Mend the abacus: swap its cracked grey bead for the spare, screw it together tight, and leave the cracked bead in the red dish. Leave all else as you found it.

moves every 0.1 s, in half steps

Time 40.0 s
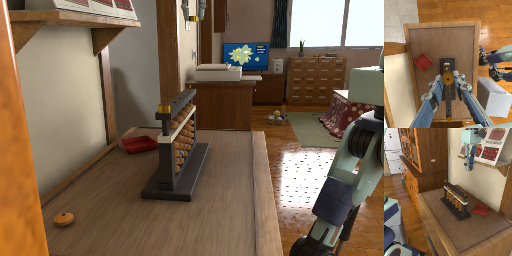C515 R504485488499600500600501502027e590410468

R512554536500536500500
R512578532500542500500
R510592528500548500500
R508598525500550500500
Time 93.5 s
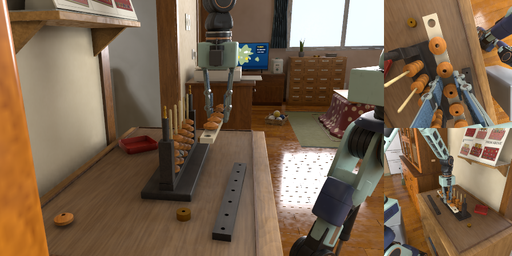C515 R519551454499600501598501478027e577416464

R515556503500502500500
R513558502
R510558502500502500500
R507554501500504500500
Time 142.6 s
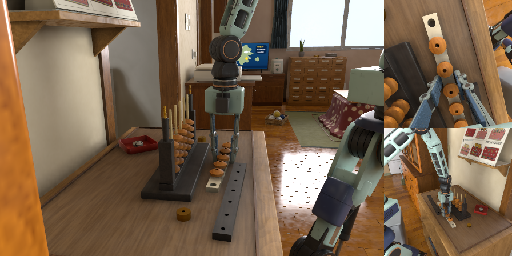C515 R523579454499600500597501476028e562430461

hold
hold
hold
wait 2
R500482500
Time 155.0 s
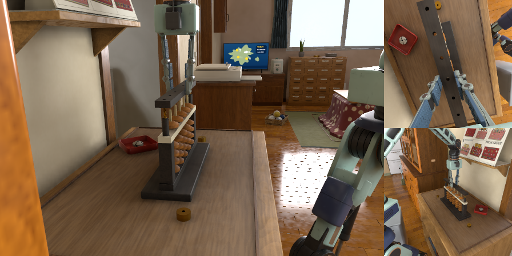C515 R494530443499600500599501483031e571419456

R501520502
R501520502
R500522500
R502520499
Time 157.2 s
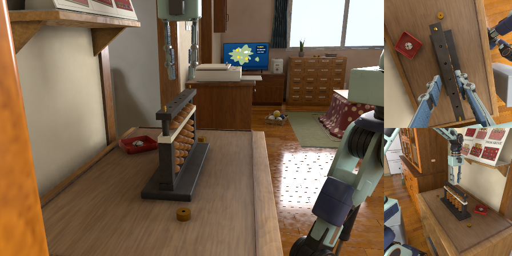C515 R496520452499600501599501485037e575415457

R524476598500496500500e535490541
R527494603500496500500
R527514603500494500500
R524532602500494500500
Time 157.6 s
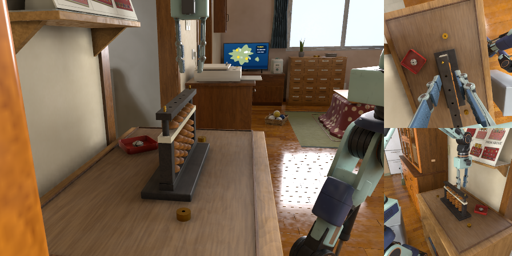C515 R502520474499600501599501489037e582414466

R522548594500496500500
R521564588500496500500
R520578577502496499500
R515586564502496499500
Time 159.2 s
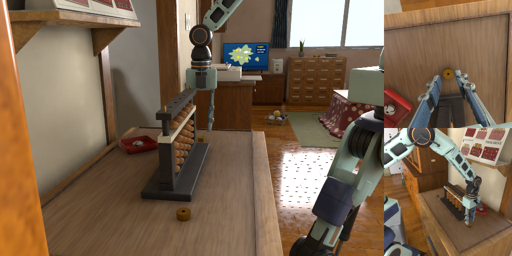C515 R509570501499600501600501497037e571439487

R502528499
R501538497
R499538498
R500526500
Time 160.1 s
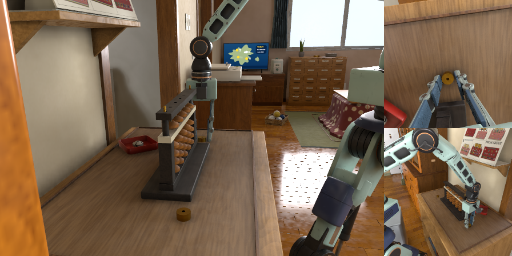C515 R509578501499600501600501497029e568444488

hold
hold
hold
hold
hold
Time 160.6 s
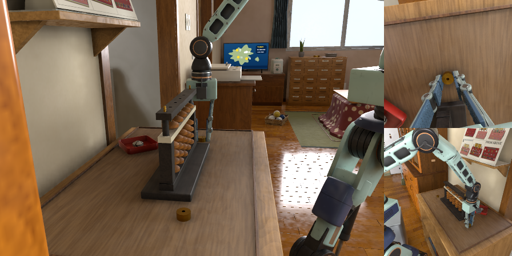C515 R509578501499600501600501497026e568444488

R500482500e511490503
R500462500500496500500
R500442500500486500500
R501428497500474500500
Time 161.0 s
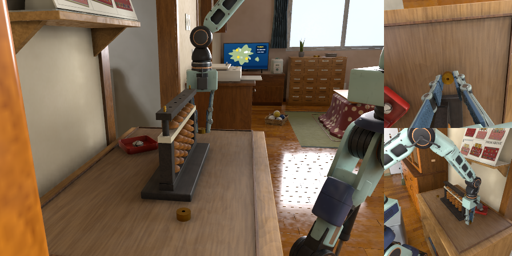C515 R509569501499600501600501505026e572440488

R498414496500464500500
R498404496500460500500
R497402490499458498500
R494402485499458498500
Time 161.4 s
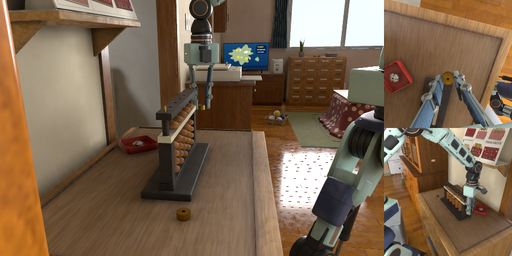C515 R509548499499600501594501535026e580430487

R492404480500458500500
R488406472500458500500
R484418461499460498500
R480434449499462498500
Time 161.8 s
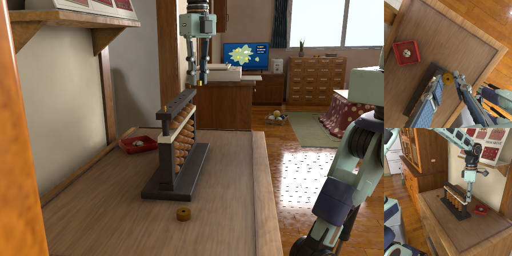C515 R506531494499600501581501559026e585422482

R477462442500466500500e496494488
R476484440500470500500
R479500450500476500500
R484508461500482500500
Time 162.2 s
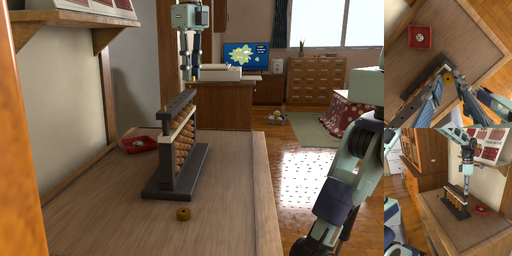C515 R501526480499600501564500577026e583422480

R492508480498490501500
hold
hold
hold
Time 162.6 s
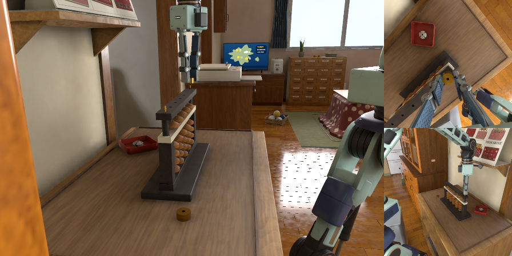C515 R500527479499600500562501579026e582422480

R500504500
R501510502
R501518502
R500520500
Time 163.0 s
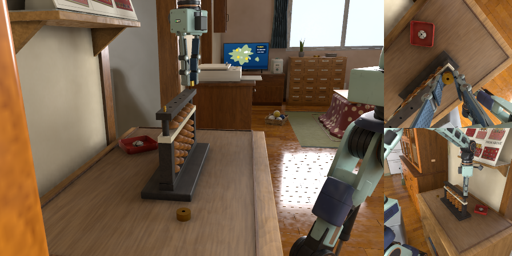C515 R500529479499600500562501579026e581423480

R502514499
hold
R500500500
hold
R500500500500508500500
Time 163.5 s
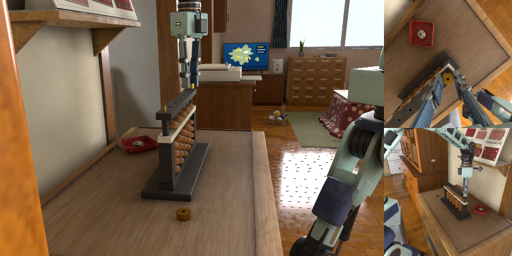C515 R500531479499600500562501579026e581424480

R500500500500548500500
R500500500500594500500
R500500500500616500500
R500500500500618500500
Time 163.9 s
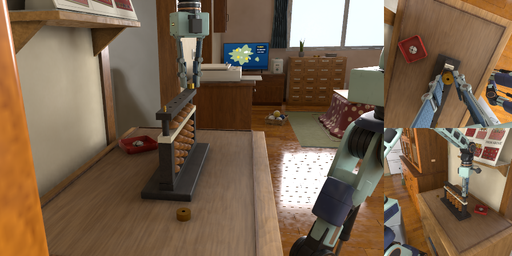C515 R500531479499600500595501531026e579421475

R500500500499616498500
R500500500499620498500e488492472
R500500500502620499500
R500500500502620499500
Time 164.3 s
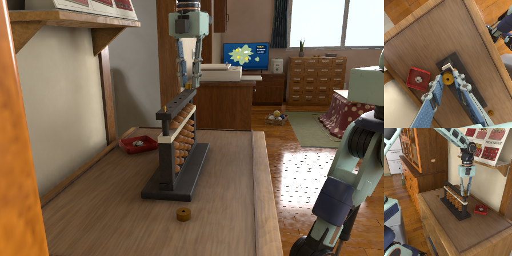C515 R500531479499600501584501446026e577419468

R500500500500618500500
R500500500500618500500
R500500500499620498500
R501500502499618498500
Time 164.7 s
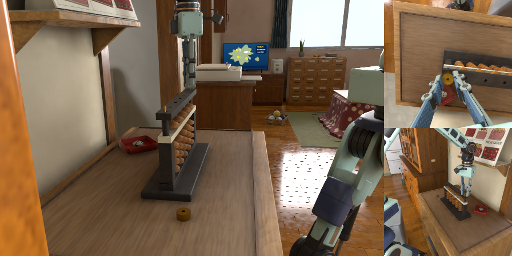C515 R500531479500600500511500401026e574417461

R501500502500618500500e492498477
R500500500500616500500
R500500500500618500500
R499500503502620499500
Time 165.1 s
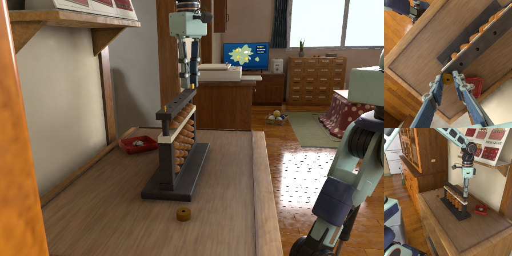C515 R500531480500600500429500430025e572417455

R499500503502618499500
R499500503500620500500
R501500502500618500500
R501500502502620499500e493500474
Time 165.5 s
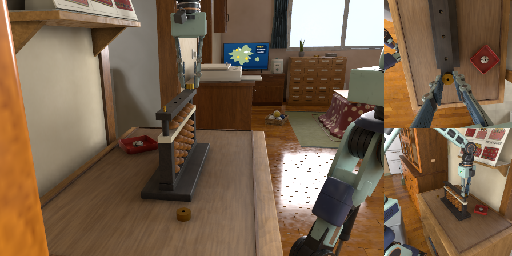C515 R500531480499600499401499512025e570417448

R501500502502618499500
R501500502500618500500
R501500502500618500500
R501500502500610500512
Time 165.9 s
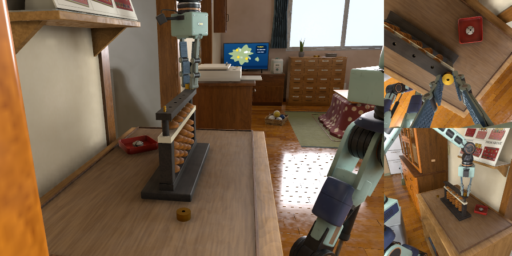C515 R500531480499600500447499585025e568418442

R501500502500572500500
R501500502500528500500
hold
hold
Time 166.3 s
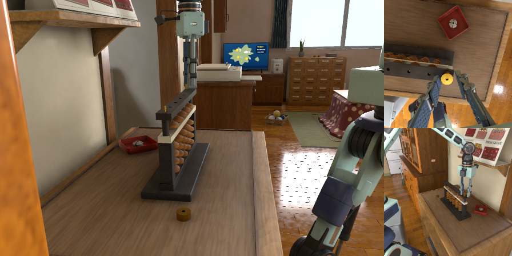C515 R501531480498600500478499598037e567418440

hold
hold
R499500498499450498500
R499500498502400499500
R501500502500382500500
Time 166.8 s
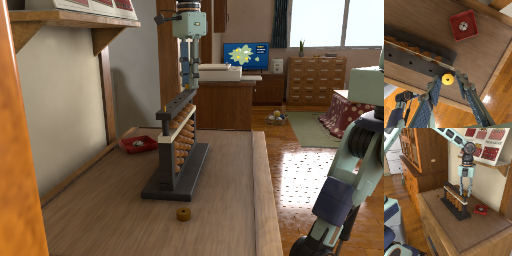C515 R500531480499600500445499583037e568418442

R502500499500380500500
R499500503500380500500e512496536
R498500501500382500500
R498500501500382500500
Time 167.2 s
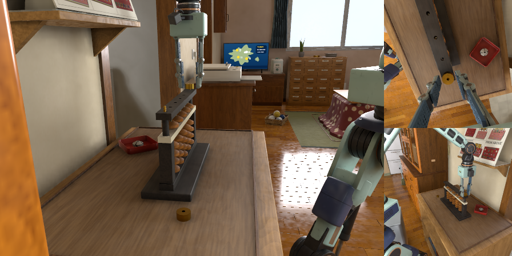C515 R500531480499600500400499509037e570417449

R499500498500380500500
R500500500500382500500
R500500500500382500500
R500500500500380500500e511502535
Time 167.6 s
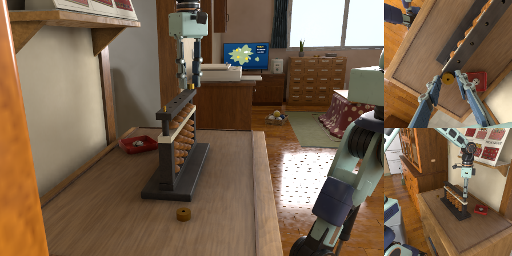C515 R500531480500600500432500427037e572417455

R499500498500382500500
R500500500500382500500
R499500498499382498500
R499500498499382498500
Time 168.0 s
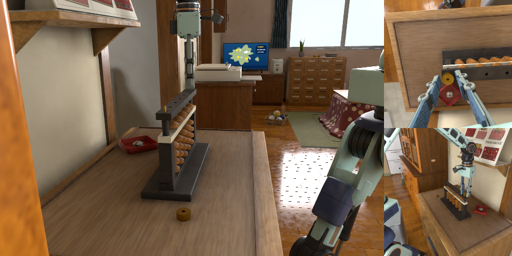C515 R500531479500600501515501401037e574418462

R502500499500384500500
R502502499500382500500e513506534
R502502499500380500500
R500500500500382500500
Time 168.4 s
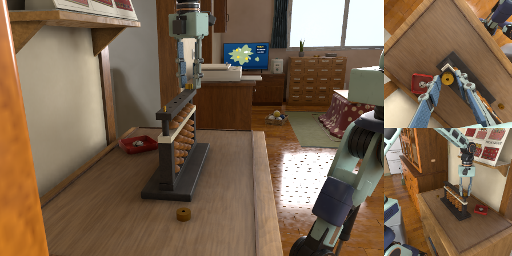C515 R500531479500600501587501450037e577419469

R502500499500384500500
R502500499500380500500
R501500502500380500500
R500500500500382500500e511518539
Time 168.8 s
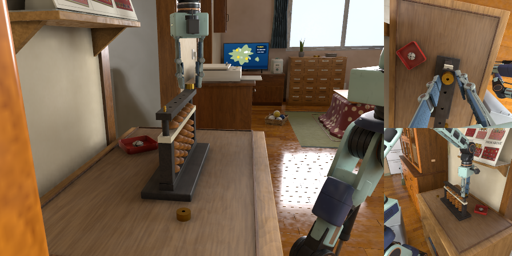C515 R500531479499600501593501537037e579421475

R500502500500392500500
R501500502500432500500
R500500500500476500480
hold
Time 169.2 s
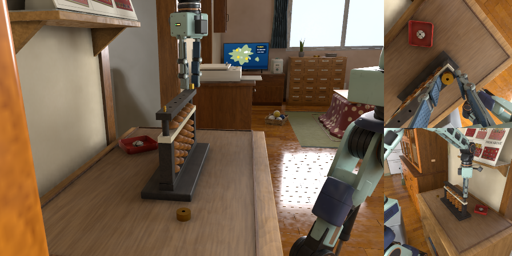C515 R501531479499600501562500578036e580424480

hold
hold
hold
hold
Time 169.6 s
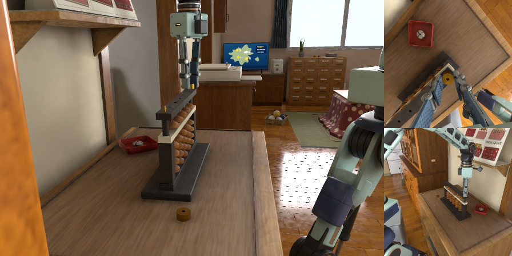C515 R500531479499600501563500578027e580424480

R500500500500508500500
R500500500500550500500
R500500500500594500500
R500500500500614500500
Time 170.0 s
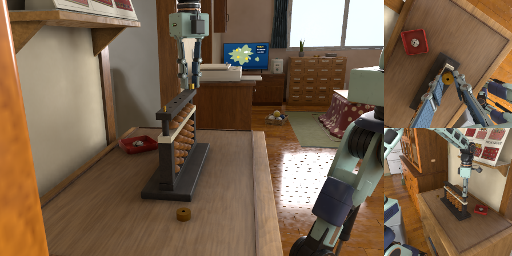C515 R500531479499600501587500550027e579422477

R500500500500618500500
R500500500500618500500
R500500500500618500500e491490473
R500500500500620500500
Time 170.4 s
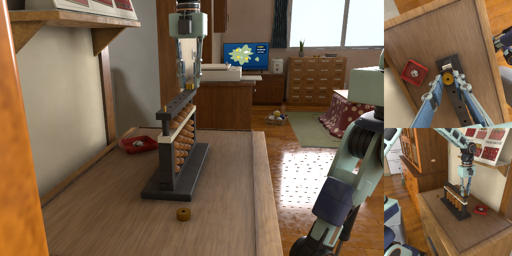C515 R500531479499600501594501465027e577420470

R500500500500620500500
R501500502500616500500
R501500502500618500500
R501500502500618500500
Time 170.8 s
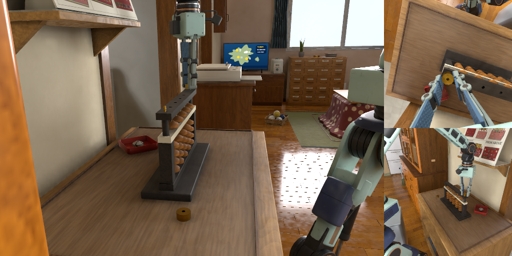C515 R500531479499600500530500405027e575418463

R501500502499618498500
R501500502499618498500e492500477
R501500502500616500500
R503500501500618500500
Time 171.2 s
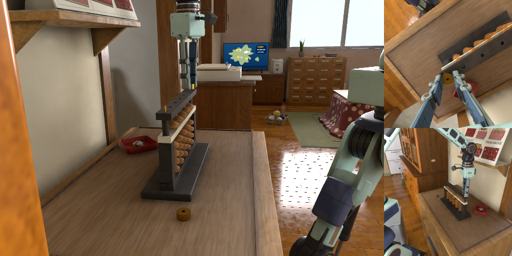C515 R500531480500600500445500417027e573417457

R502500499500618500500
R502500499500618500500
R502500499500618500500
R502500499500616500500
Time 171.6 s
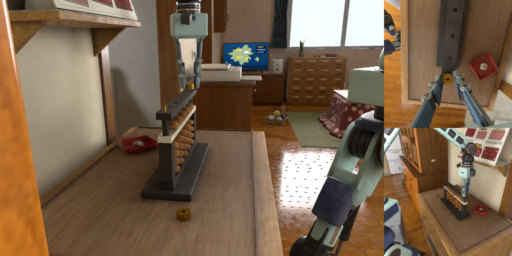C515 R500531480499600500400499490027e571417450

R502500499500620500500e492500475
R502500499500618500500
R502500499500618500500
R501500497500616500500
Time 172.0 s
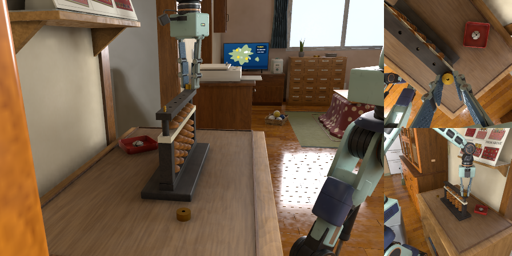C515 R501531480499600500431499573027e569417444

R499500498500610500510
R499498498500572500500
R500500500500530500500
R501500502
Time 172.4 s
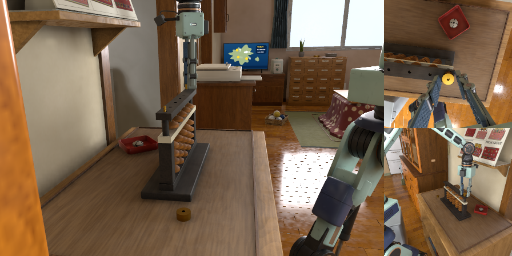C515 R501531480499600500479499598037e567418439

hold
hold
hold
hold
R500500500500450500500
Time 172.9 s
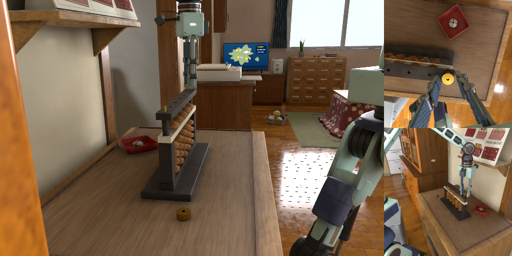C515 R501531480499600500475499597037e567418439

R500500500500400500500
R499500503500382500500
R498500501500382500500e512496536
R498500501500382500500
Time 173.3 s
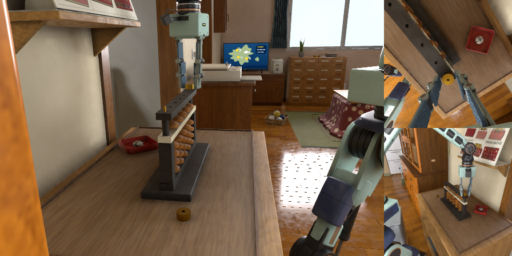C515 R500531480499600500410499543037e569417446

R501500502500380500500
R500500500500380500500
R500500500500382500500
R498500501500384500500
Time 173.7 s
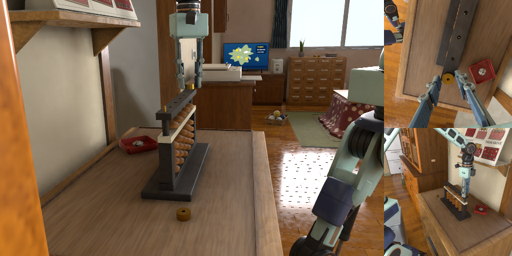C515 R500531480500600500410500456037e571417452

R500500500500382500500e510502536
R499500498500380500500
R500500500500382500500
R499500498500384500500
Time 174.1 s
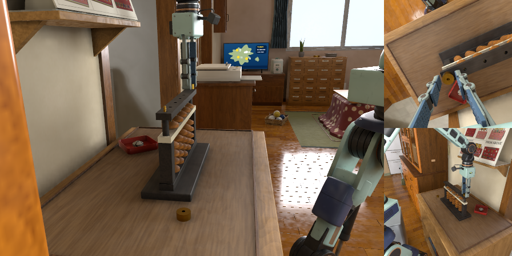C515 R500531480500600500469500405037e573417459

R499500498500384500500
R501500497500380500500
R502500499500384500500
R502502499500384500500e510508536
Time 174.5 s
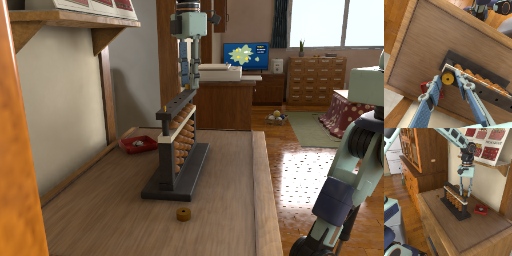C515 R500531479499600501554501416037e576418464

R502502499500382500500
R500500500500380500500
R500500500500382500500
R500500500500382500500
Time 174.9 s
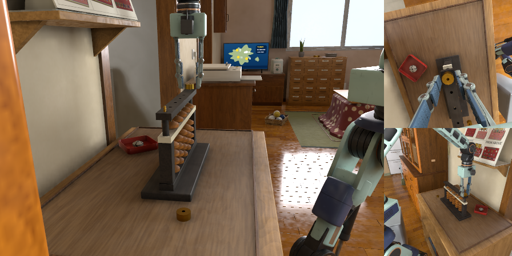C515 R500531479499600501600501500037e578420472

R502500499500382500500e510514537
R502500499500380500500
R501502502500388500500
R501500502500434500500
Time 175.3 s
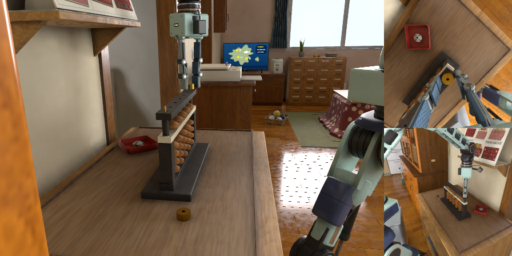C515 R500531479499600500567500574037e580423479

R500500500500478500480
hold
hold
hold
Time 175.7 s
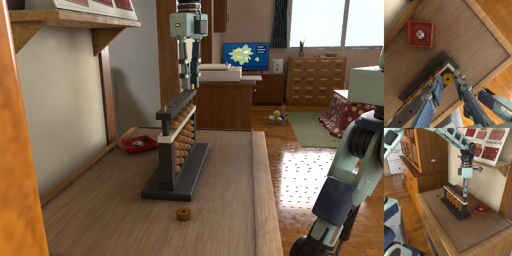C515 R500531479499600500564500577027e580424480

hold
hold
R500500500500508500500
R500500500500550500500
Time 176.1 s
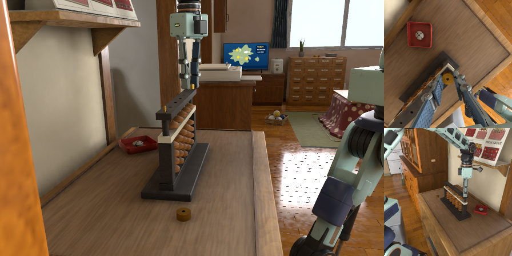C515 R500531479499600500569500572026e580424480

R500500500500594500500
R500500500500614500500
R498500501500620500500e491488469
R498500501500616500500
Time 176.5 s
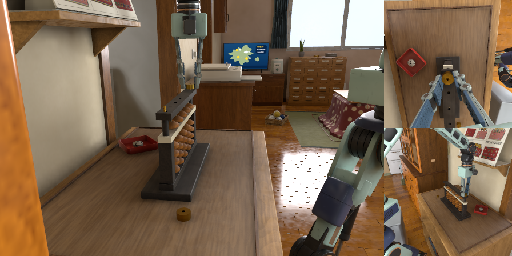C515 R500531479499600500600501495026e578421473

R500500500500618500500
R500500500502618499500
R501500502502618499500
R501500502500620500500
